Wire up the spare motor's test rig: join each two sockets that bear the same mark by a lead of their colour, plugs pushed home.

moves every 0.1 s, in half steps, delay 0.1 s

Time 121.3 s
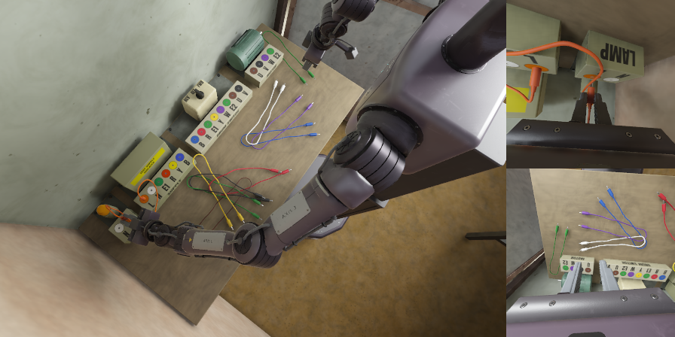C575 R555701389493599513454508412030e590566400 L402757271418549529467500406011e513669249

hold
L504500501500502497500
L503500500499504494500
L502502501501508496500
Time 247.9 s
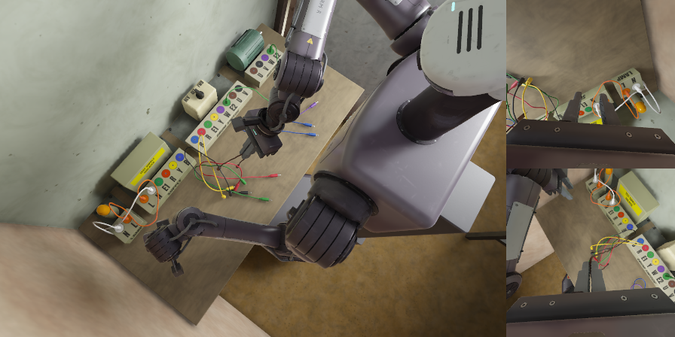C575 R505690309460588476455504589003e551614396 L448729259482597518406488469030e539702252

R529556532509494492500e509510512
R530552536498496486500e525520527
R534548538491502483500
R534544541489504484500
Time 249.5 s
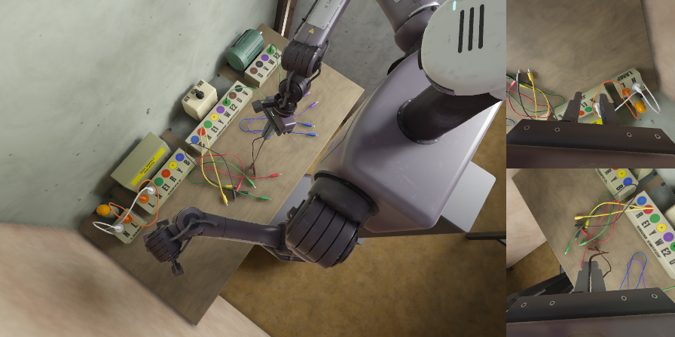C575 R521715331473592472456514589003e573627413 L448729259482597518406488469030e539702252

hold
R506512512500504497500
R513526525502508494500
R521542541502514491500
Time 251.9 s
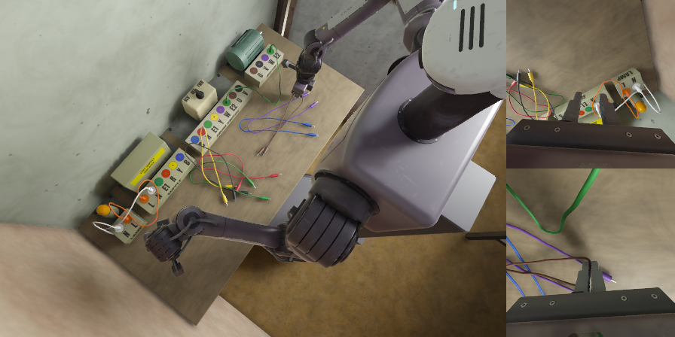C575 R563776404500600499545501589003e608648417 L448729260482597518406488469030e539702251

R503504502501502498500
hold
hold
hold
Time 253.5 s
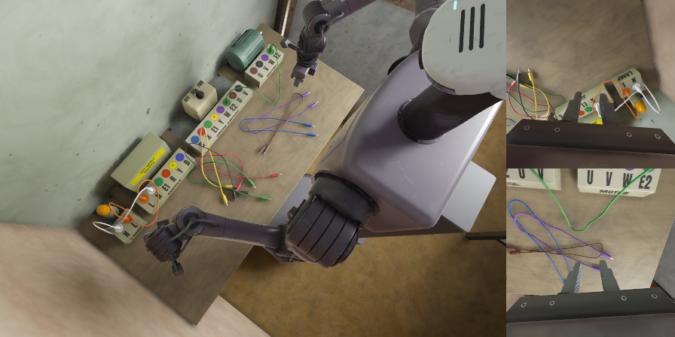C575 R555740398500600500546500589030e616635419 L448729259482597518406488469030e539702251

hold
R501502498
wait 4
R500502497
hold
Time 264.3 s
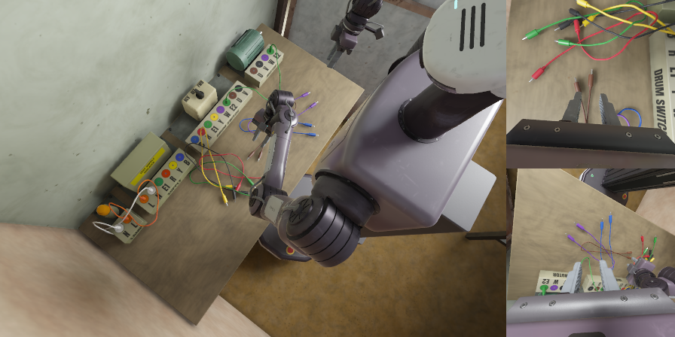C575 R578717402476593473486470406030e660628396 L519763344471589465423500564030e522697276

L488518483
L482530474
L477540470
L477546470
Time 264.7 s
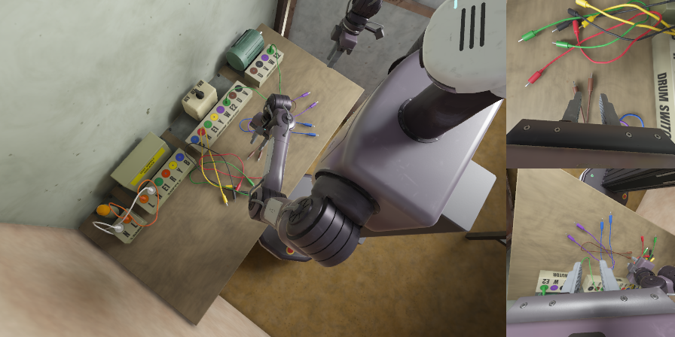C575 R578717402476593473486470406030e660628396 L516768340471589465423500564030e521698272

L484546478
L491538486
L496526492
L500514497
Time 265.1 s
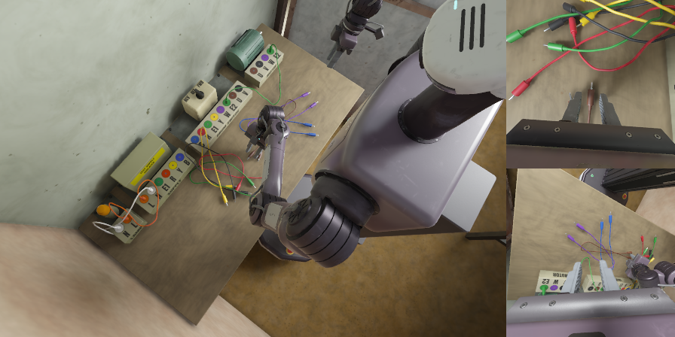C575 R578717402476593473486470406030e660628396 L513777336471589465423500564030e523699270

hold
hold
L500502497500500500470
hold
hold
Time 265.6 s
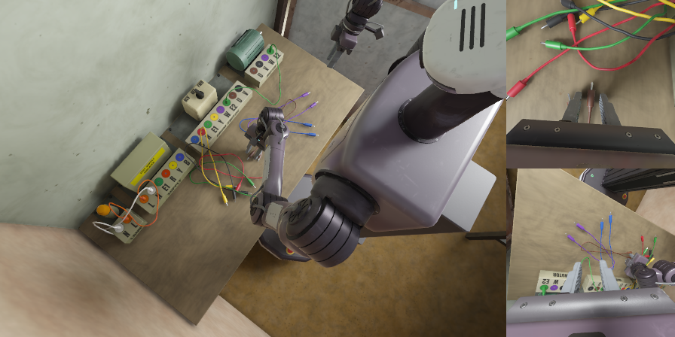C575 R578717402476593473486470406030e660628396 L513778336471589465423500564030e523699271

hold
hold
hold
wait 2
L500486500502500501500
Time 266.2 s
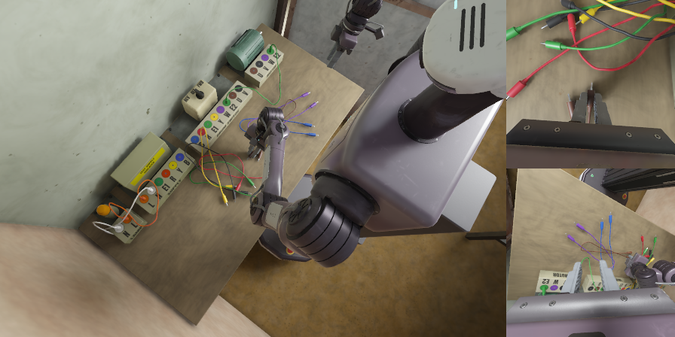C575 R578717402476593473486470406030e660628396 L513778336471589465423500564011e523699271

L499466502504498501500
L497446510515496504500
L496432522525496507500
L495432536538500506500
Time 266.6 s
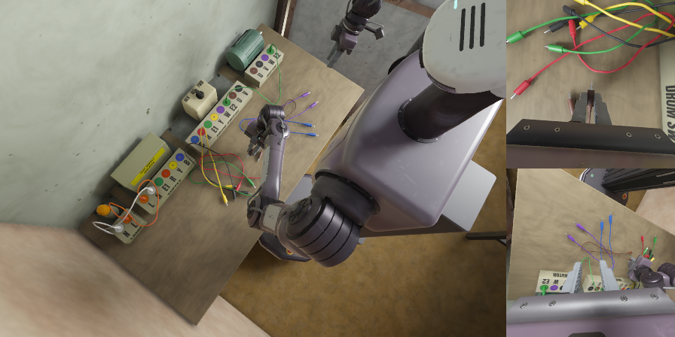C575 R578717402476593473486470406030e660628396 L513769338470591472422493562011e518699266

L497442550549504502500
L499452557556506502500
L501458558556502505500e483496469
L506462555555492507500e485494483
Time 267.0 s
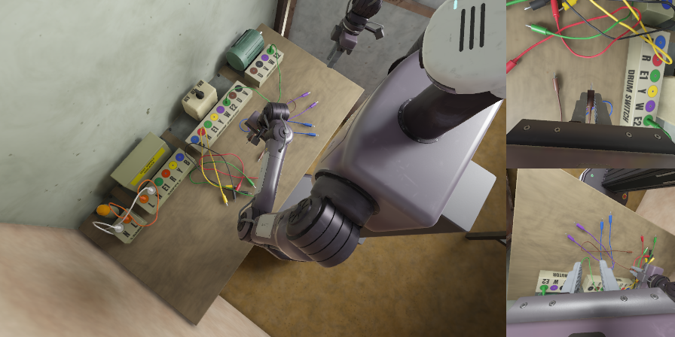C575 R578717402476593473486470406030e660628396 L512756349467594508424468557011e513698257

L511466551554482506500e481492495
L516474542549470502500
L519480532543462500500
L521486526540456498500
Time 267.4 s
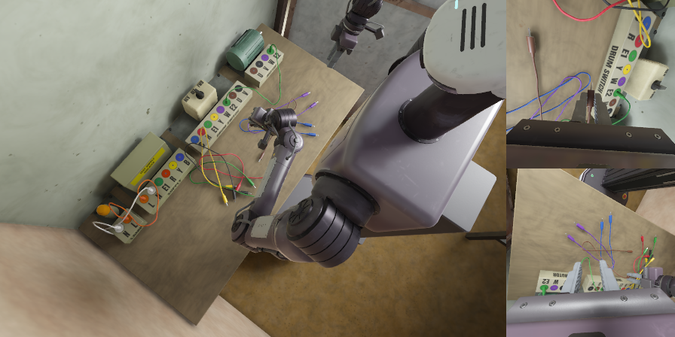C575 R578717402476593473486470406030e660628396 L515749360459584536418449526011e509696260

L519490522538454494500
L516492522536456492500
L509494524537456491500
L494496531543462487500
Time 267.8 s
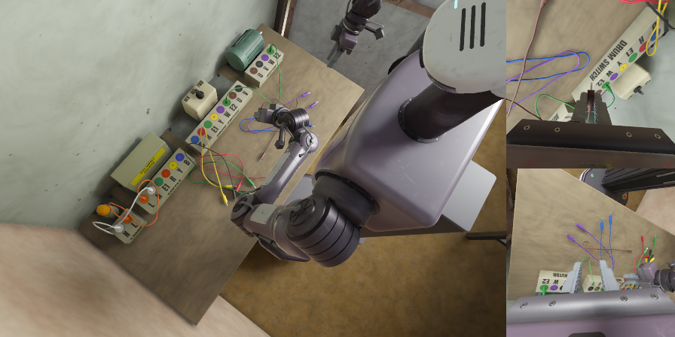C575 R578717402476593473486470406030e660628396 L518746366449574544414452481011e514696270

L475496539547468485500
L451500551545478484500
L433502562545488484500
L428508571547492485500
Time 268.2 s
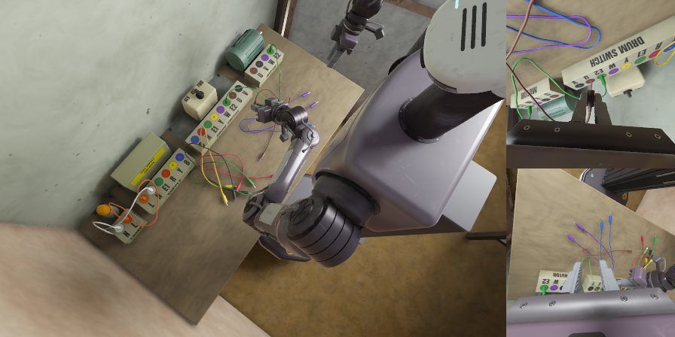C575 R578717402476593473486470406030e660628396 L510745377446563555418474450011e518699266

L435516576544494488500
L443530568534496491500e503494535
L452542554525496494500e504492544
L467544533512498497500
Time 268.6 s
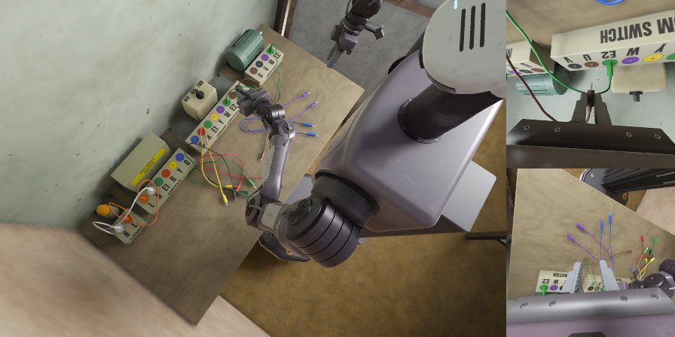C575 R578717402476593473486470406030e660628396 L496750393447549569420496440011e520698273

L483536512504500498500
L492520501
hold
L500502497
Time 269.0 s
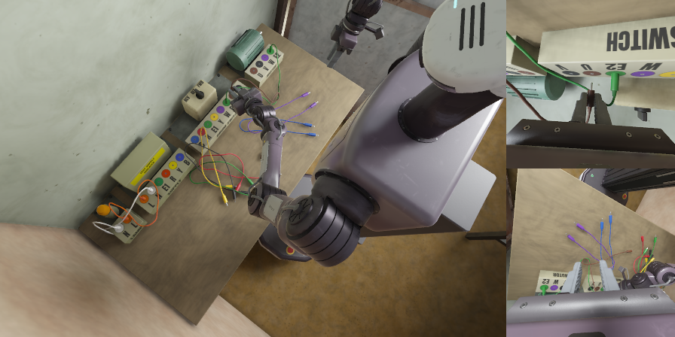C575 R578717402476593473486470406030e660628396 L493756396447547571420500440011e521697276

hold
hold
Le488496503
Le478492506
Le478492506
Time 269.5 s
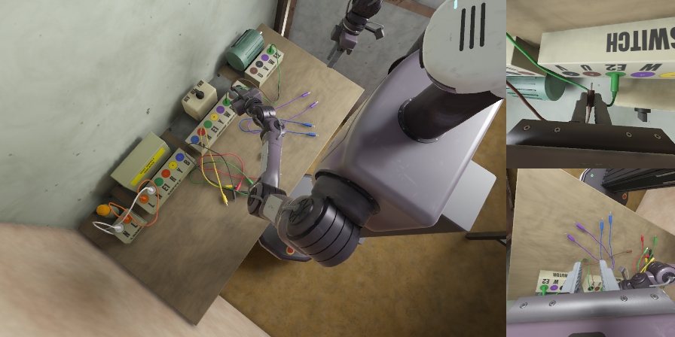C575 R578717402476593473486470406030e660628396 L493756396447547571420500440011e519696277

L501506498502500501500
L504514498504500501500
L505516496
L502516497
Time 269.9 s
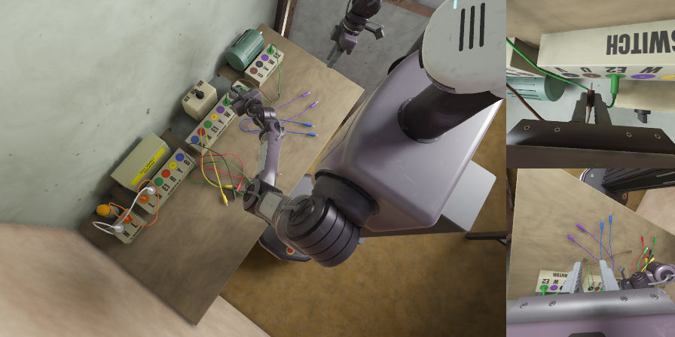C575 R578717402476593473486470406030e660628396 L493758396447545571420501440011e519696278

L501516498
R500500497 L501514498
L500516497
L501520496
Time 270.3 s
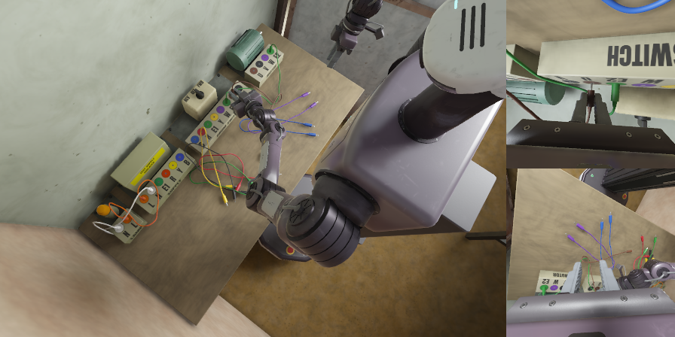C575 R578717402476593473486470406030e660628396 L493760396446545572420501440011e520696280

L501528496
L501526498
L502522497e500496510
L502524497e497494510
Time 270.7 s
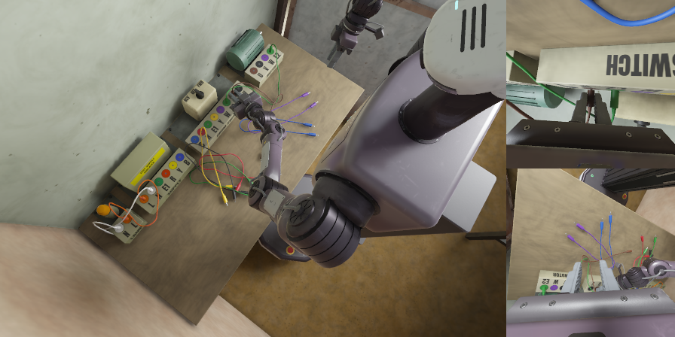C575 R578717402476593473486470406030e660628396 L493763396446544572420501440011e521695281

L502522497e500496507
hold
L502516497
L501508498
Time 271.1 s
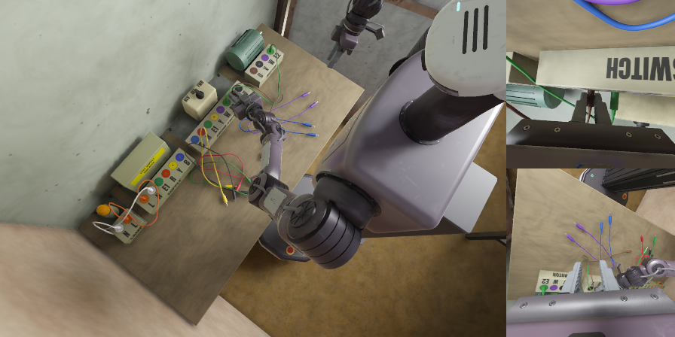C575 R578717402476593473486470406030e660628396 L493763396446543572420501439011e521695282

L500504497
L498500499
hold
hold
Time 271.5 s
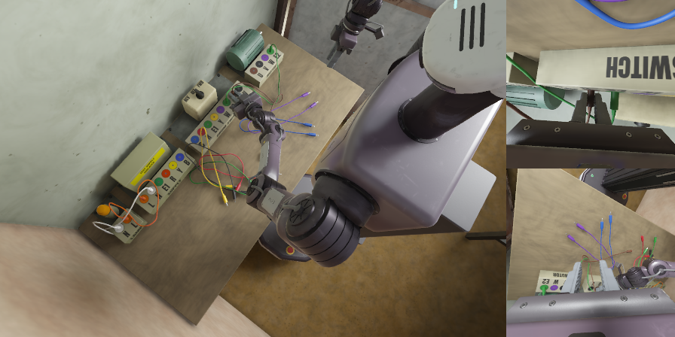C575 R578717402476593473486470406030e660628396 L493763396447545572420501440011e520695281

hold
hold
L501498498500500500512
hold
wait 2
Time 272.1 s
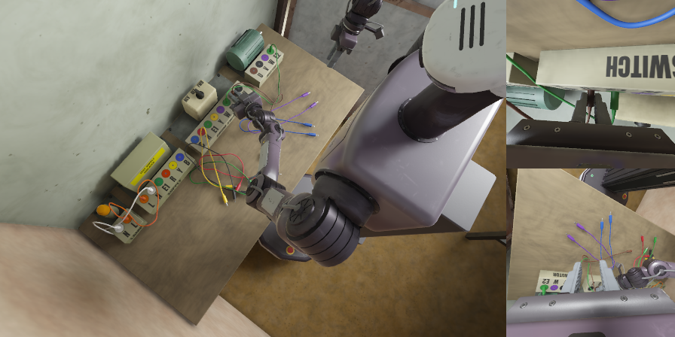C575 R578717402476593473486470406030e660628396 L493763396447546571420500440011e520695281

hold
L500502497
hold
L506496489
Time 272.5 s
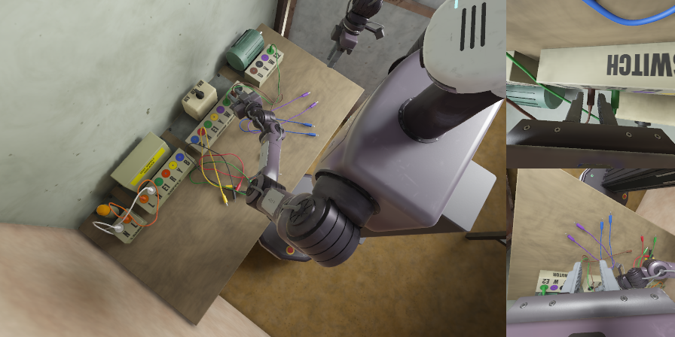C575 R578717402476593473486470406030e660628396 L493763396447545571420501440023e520695281

L513486477
L516472457496500499500
L516460437491502498500
L517448422483498499500e457502427
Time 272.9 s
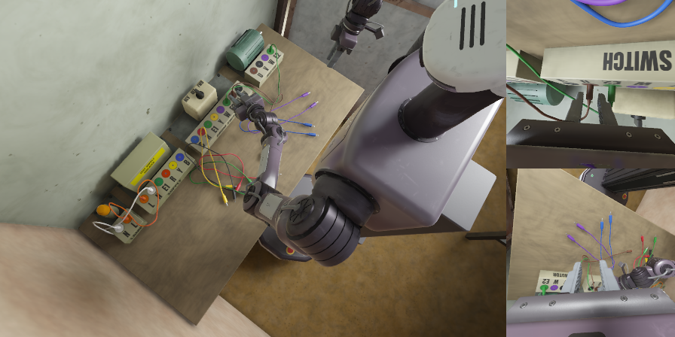C575 R578717402476593473486469406030e660628396 L496758390447548570420500440023e515697269

L513434417474492505500
L509428419465492506500
L502428421461496505500
L492432418462504501500
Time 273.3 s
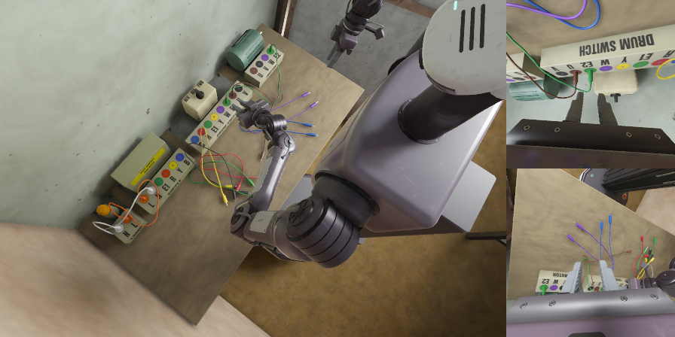C575 R578717402476593473486470406030e660628396 L499743372444560556422484439023e507695260

L483438417462512494500
L474448419467518490500
L471460423474518488500
L468470423477516487500e553512404
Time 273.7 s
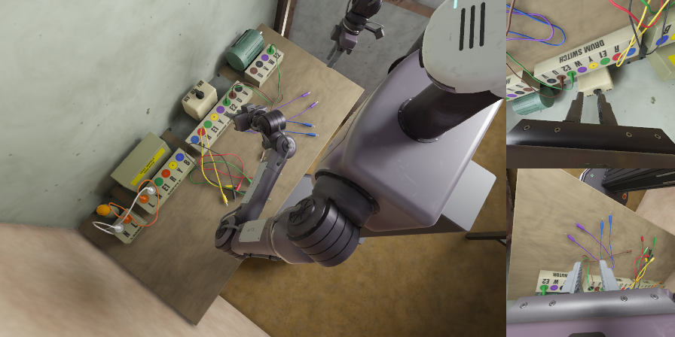C575 R578717402476593473486469406030e660628396 L495730354453576544415474454023e502692244

L465478420478514489500
L462486415480512490500
L459492406480510490500
L453498394478508489500
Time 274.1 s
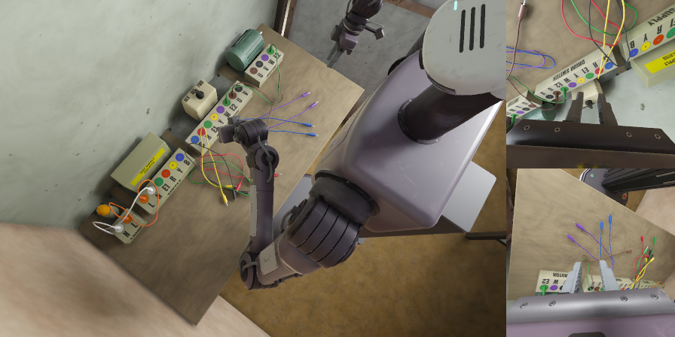C575 R578717402476593473486470406030e660628396 L487725336465587536409476467023e528698231

L451502387478508486500
L452504385478506486500
L455504395478506489500
L458502407480506490500
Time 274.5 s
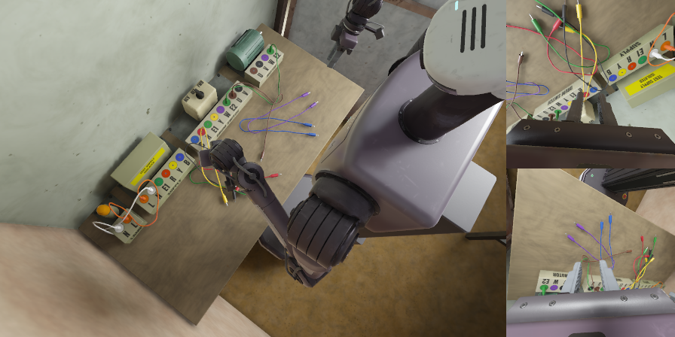C575 R578717402476593473486470406030e660628396 L477725312476595522404481477023e553699240

L466498429484504491500e489506522
L476498452488504493500e478506509
L485498473
L493500490497500500500
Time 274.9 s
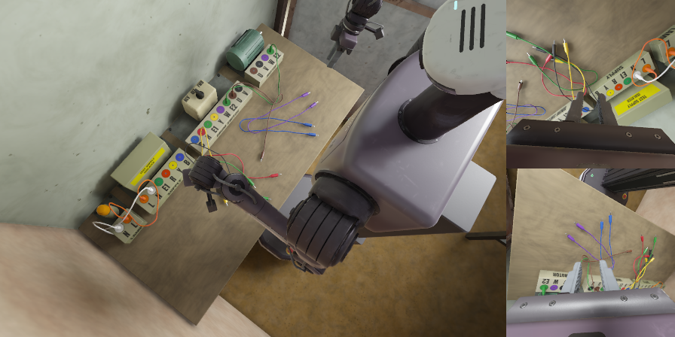C575 R578717402476593473486470406030e660628396 L471725297483598513403485483023e552700244

hold
hold
hold
B500503500
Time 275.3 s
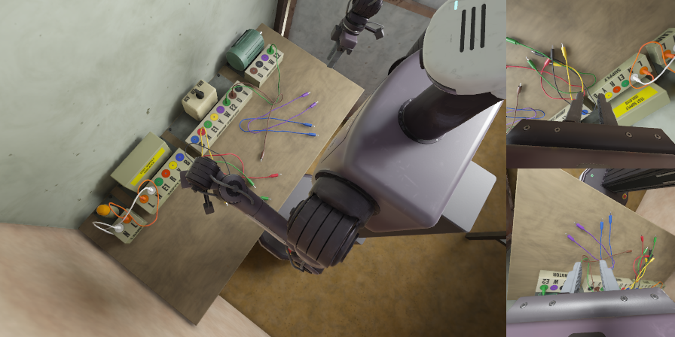C575 R578717402476593473486470406030e660628396 L470724297483598512403485483023e551700243

B500512500
B500525500
B500537500
L496504489501500498500 B500547500
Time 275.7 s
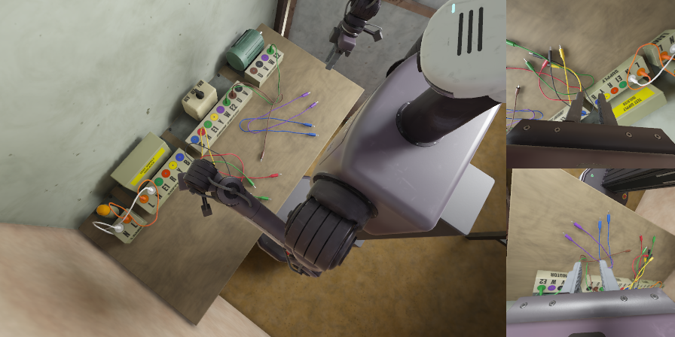C575 R575718397476593473486469406030e654628388 L467724292482598512403484483023e545700236

B500554500
B500558500
B500560500
B500561500
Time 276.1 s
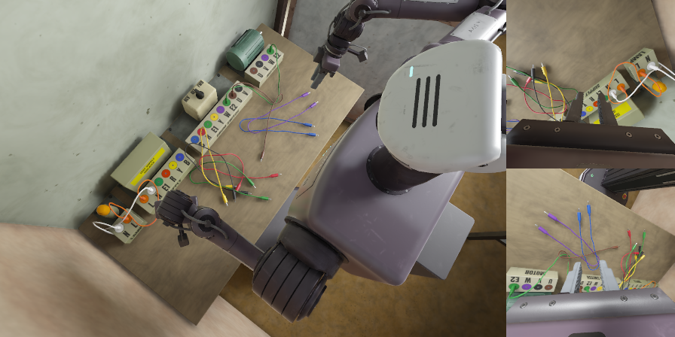C575 R559717376476593473486470406030e639628368 L451724271483598512403485483023e530700215

B500558500
B500553500
B500546500
B500537500
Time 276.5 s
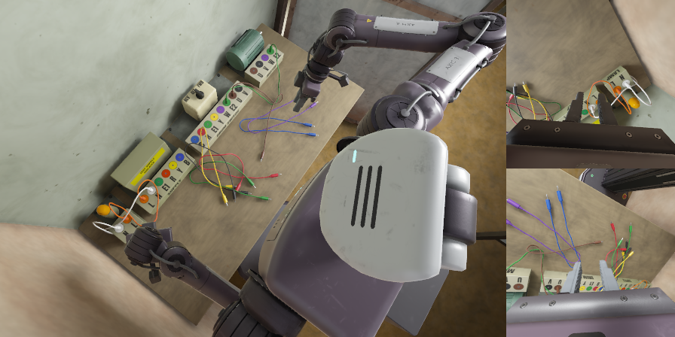C575 R544717355477594474486470406030e625628348 L436725251483598512403485483023e515700195

B500526500
B500514500
hold
hold
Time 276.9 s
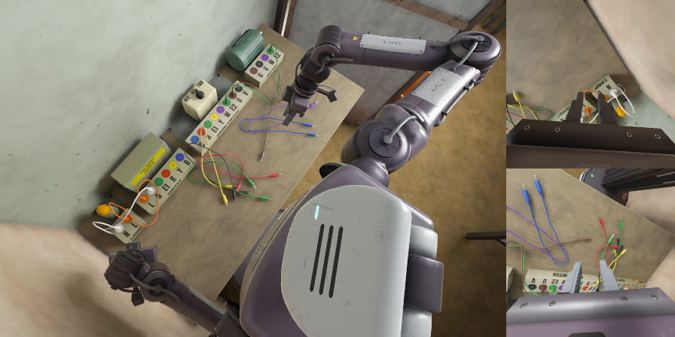C575 R538717347477594474486470406030e620628342 L430725242483598512403485483023e511700189

hold
hold
hold
R495506494494500501500
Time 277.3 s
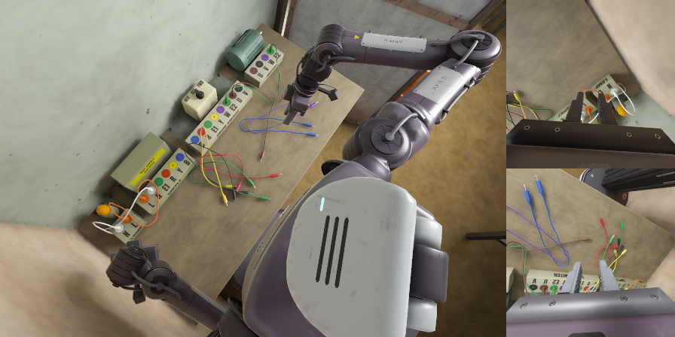C575 R539717348476593473486469406030e620628343 L431724244483598512403485483023e511700190

R490512493485500503500
R483514489473492509500
R475514486465484516500
R471512485460480522500
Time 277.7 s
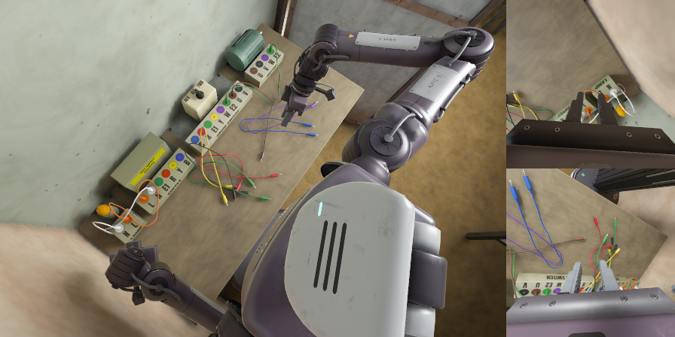C575 R536719346474587458492455411030e614628348 L431724243483598512403485483023e511700189

R471510483457476527500
R469506481456476532500
R469506481455480533500
R468508483453484535500
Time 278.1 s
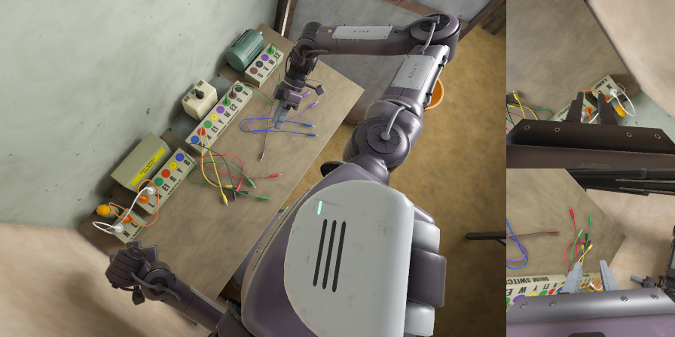C575 R529721343468561428519429432030e598632359 L431724243483598512403485483023e511700189

R467510485453488535500
R465514483451494531500
R466520482449500521500
R470532480450508500500
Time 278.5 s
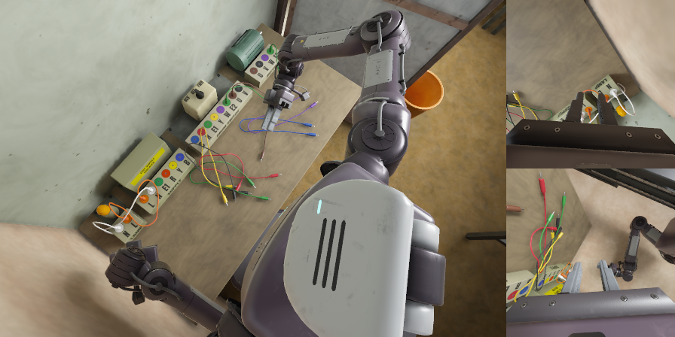C575 R521724340464521409542417464030e576644364 L431724243483598512403485483023e511700189

R475542481458512476500
R483544482469514459500
R491544486479514449500
R497542490485512443500
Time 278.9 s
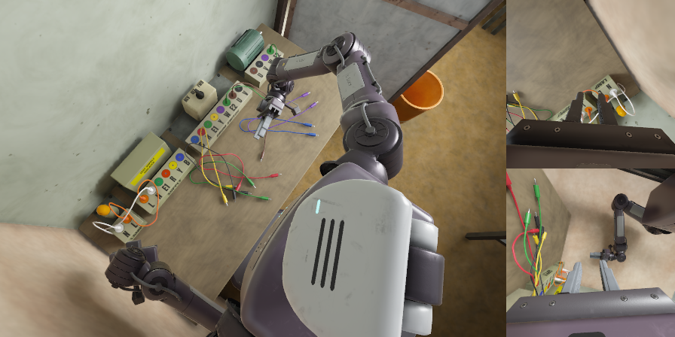C575 R516733336458503410520403487030e567658360 L431724243483598512403485483023e511700189

R502538494489512442500e518520489
R505536496495512441500e534516488
R510534500499512442500e548512489
R510530503501514443500e560506488
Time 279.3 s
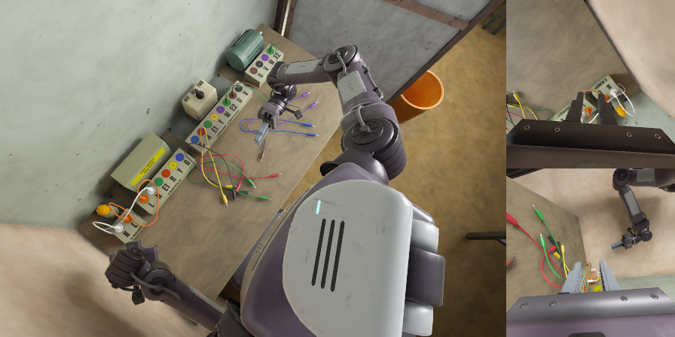C575 R516741335453517413475403494030e574662357 L431724243483598512403485483023e511700189

R512526507504514442500
R514524511508516443500
R517524513512518444500
R521522516515518444500
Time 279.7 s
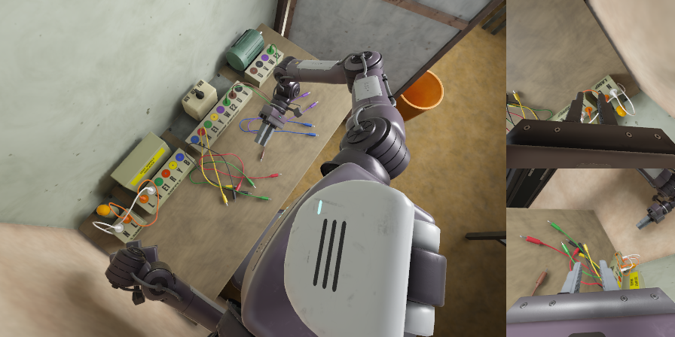C575 R520747337457541420435424496030e587661355 L431724243483598512403485483023e511700189

R519520517515520444500
R519520517517522445500
R522520517517522448500
R522520517519524449500
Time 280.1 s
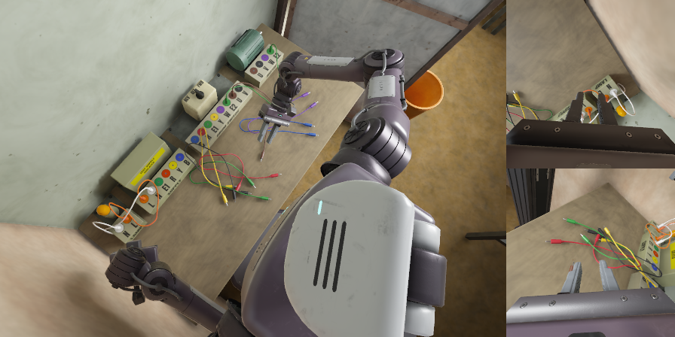C575 R524752341468567433409458501030e594656354 L431724243483598512403485483023e511700189

R519524517518528451500
R513532510506530459500
R503540502497530468500
R497538500494522478500
